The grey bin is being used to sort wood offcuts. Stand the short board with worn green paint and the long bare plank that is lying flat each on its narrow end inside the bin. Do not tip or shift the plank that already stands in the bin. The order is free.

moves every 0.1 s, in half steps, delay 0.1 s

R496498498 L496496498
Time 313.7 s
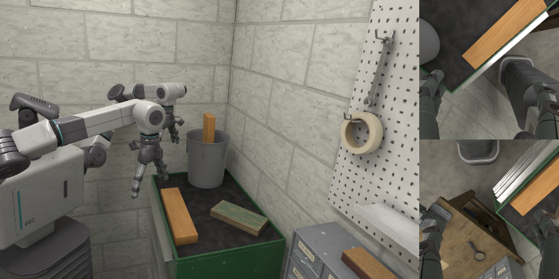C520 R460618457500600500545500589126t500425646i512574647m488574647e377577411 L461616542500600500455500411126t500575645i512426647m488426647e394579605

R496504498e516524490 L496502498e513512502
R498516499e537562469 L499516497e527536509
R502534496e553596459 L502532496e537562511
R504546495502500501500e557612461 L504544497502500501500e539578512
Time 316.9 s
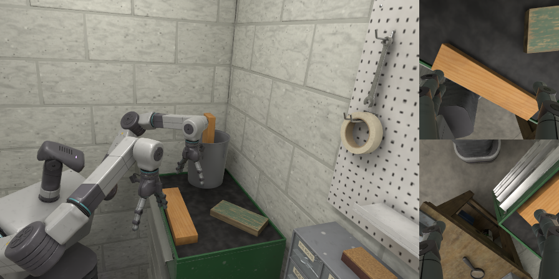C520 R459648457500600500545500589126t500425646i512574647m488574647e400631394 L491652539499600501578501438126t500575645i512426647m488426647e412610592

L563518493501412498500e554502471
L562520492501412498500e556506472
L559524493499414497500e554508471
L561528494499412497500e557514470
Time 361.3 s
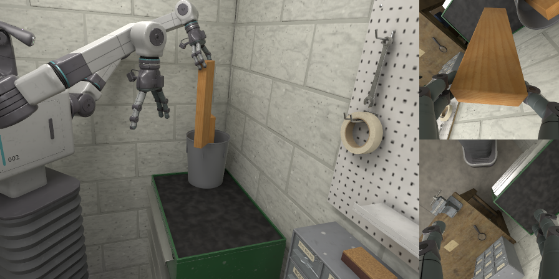C520 R460562458500600500545500589126t500425646i512574647m488574647e383544414 L501529560543588479537504593083t500550646i512451647m488451647e394517602

L544494550501464498500e533504487
L544492550501464498500e535502479
L545494553501464498500
L544494550501464498500
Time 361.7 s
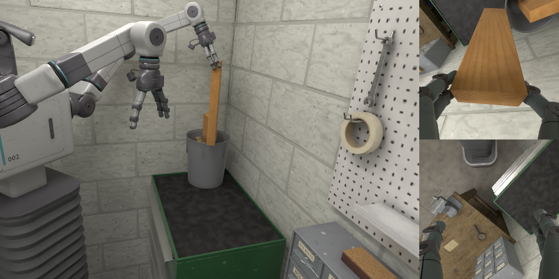C520 R460562458500600500545500589126t500425646i512574647m488574647e383544414 L513530572548588491511504599083t500550646i512451647m488451647e400517598

L545492549503464499500e546504465
L545492549503464499500e557512465
L542494547500466500500e556514463
L533494538500472500500e548514461
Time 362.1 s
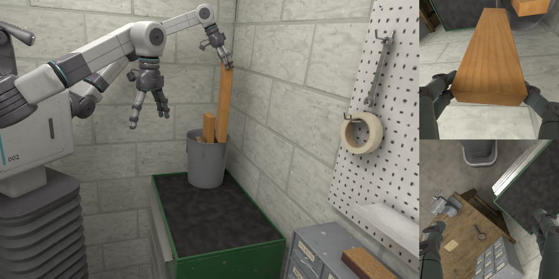C520 R460562457500600500545500589126t500425646i512574647m488574647e383544414 L524530583548588505483503599083t500550646i512451647m488451647e409517591

L519492525501482498500e535512470
L505492512501490498500e522510482
Le512506490
hold
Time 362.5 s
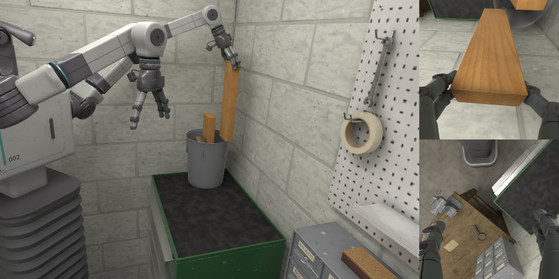C520 R460562458500600500545500589126t500425646i512574647m488574647e383544413 L530530589547587511472503596083t500550646i512451647m488451647e416519585

hold
hold
hold
hold
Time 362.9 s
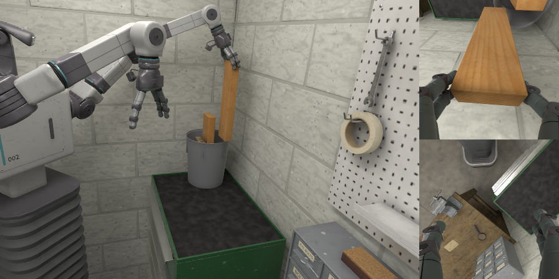C520 R460562458500600500545500589126t500425646i512574647m488574647e383544414 L529530589547587511472503596083t500550646i512451647m488451647e416519585

L492494498
L490494497
hold
hold
